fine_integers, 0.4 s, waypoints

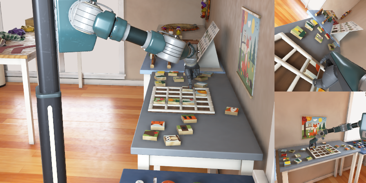R 622 137 43, 13 -6 -99, 39 92 0, 38, tips 15 11 124, 15 83 126, 6 44 73, -10 40 65, -22 40 58. Base. Camera -128 -1526 589, 26 92 -31, 96 -27 0
62189,13698,4310,5927,29438,-442,3768,1470,1073,12438,1483,8313,12560,617,4370,7346,-978,4024,6495,-2152,3982,5756,0,0,0

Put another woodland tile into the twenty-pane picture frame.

59014,18818,6803,5162,30038,-213,4149,1470,773,12438,1483,8513,12560,619,4377,7366,-981,3981,6624,-2159,3963,5930,-6,-13,-3
